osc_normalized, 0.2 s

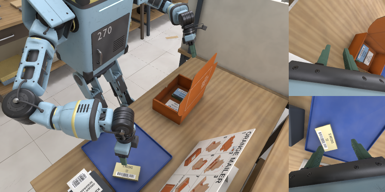R 461 -363 882, 0 0 -100, -40 92 0, 76. L 408 337 930, 49 -17 -86, 24 -92 32, 36. Base. Camera 720 -615 1582, -40 56 -73, 82 58 0

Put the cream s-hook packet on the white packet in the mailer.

[0.045, -0.233, -0.043, 0.000, 0.005, 0.039, -0.39, 0.000, 0.000, 0.000, 0.000, 0.000, 0.000, 0.35, 0.000, 0.000, 0.000]
